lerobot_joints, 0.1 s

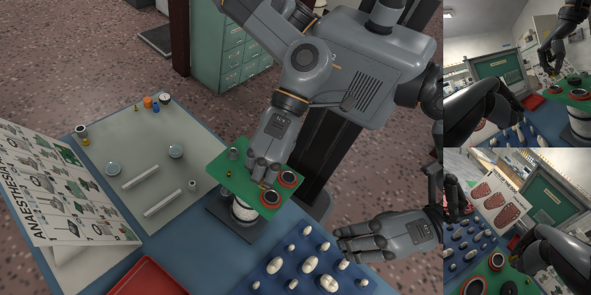R joints 114 60 -89 122 76 -69 84, 541 7 272, 4 1 -100, 99 14 4, 0, tips 16 39 123, 25 58 125, 6 51 124, -13 42 58. L joints 11 43 7 135 66 -68 22, 529 178 235, 23 -53 -82, -84 32 -44, 0, tips 16 -38 123, 24 -49 124, 6 -50 124, -13 -51 121. Torso joints 609. Base. Camera 849 101 723, -53 -35 -77, -62 78 7
{"right_j1.pos": 113.8, "right_j2.pos": 59.9, "right_j3.pos": -89.3, "right_j4.pos": 122.3, "right_j5.pos": 76.4, "right_j6.pos": -69.5, "right_j7.pos": 84.2, "right_grip.pos": 0, "right_thumb_x.pos": 16.3, "right_thumb_y.pos": 39.2, "right_thumb_z.pos": 123.2, "right_index_x.pos": 24.5, "right_index_y.pos": 58.4, "right_index_z.pos": 124.5, "right_middle_x.pos": 5.6, "right_middle_y.pos": 50.6, "right_middle_z.pos": 124.0, "right_ring_x.pos": -13.5, "right_ring_y.pos": 42.5, "right_ring_z.pos": 58.2, "left_j1.pos": 11.5, "left_j2.pos": 42.7, "left_j3.pos": 7.3, "left_j4.pos": 135.5, "left_j5.pos": 66.0, "left_j6.pos": -67.9, "left_j7.pos": 22.5, "left_grip.pos": 0, "left_thumb_x.pos": 15.7, "left_thumb_y.pos": -38.2, "left_thumb_z.pos": 123.2, "left_index_x.pos": 23.6, "left_index_y.pos": -49.0, "left_index_z.pos": 124.4, "left_middle_x.pos": 5.6, "left_middle_y.pos": -50.1, "left_middle_z.pos": 124.0, "left_ring_x.pos": -13.0, "left_ring_y.pos": -51.5, "left_ring_z.pos": 121.0, "t1.pos": 609.4, "forward.pos": 0.0, "left.pos": 0.0, "turn_left.pos": 0.0}

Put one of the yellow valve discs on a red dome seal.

{"right_j1.pos": 113.8, "right_j2.pos": 56.4, "right_j3.pos": -90.6, "right_j4.pos": 121.9, "right_j5.pos": 74.3, "right_j6.pos": -69.0, "right_j7.pos": 87.8, "right_grip.pos": 0, "right_thumb_x.pos": 17.4, "right_thumb_y.pos": 44.9, "right_thumb_z.pos": 121.4, "right_index_x.pos": 24.6, "right_index_y.pos": 54.3, "right_index_z.pos": 123.5, "right_middle_x.pos": 5.6, "right_middle_y.pos": 50.7, "right_middle_z.pos": 123.3, "right_ring_x.pos": -13.4, "right_ring_y.pos": 42.6, "right_ring_z.pos": 58.2, "left_j1.pos": 11.5, "left_j2.pos": 42.6, "left_j3.pos": 7.2, "left_j4.pos": 135.5, "left_j5.pos": 65.8, "left_j6.pos": -67.8, "left_j7.pos": 22.5, "left_grip.pos": 0, "left_thumb_x.pos": 15.8, "left_thumb_y.pos": -41.2, "left_thumb_z.pos": 122.4, "left_index_x.pos": 23.6, "left_index_y.pos": -51.9, "left_index_z.pos": 124.3, "left_middle_x.pos": 5.6, "left_middle_y.pos": -49.9, "left_middle_z.pos": 123.3, "left_ring_x.pos": -13.5, "left_ring_y.pos": -52.1, "left_ring_z.pos": 121.1, "t1.pos": 610.0, "forward.pos": 0.0, "left.pos": 0.0, "turn_left.pos": 0.0}
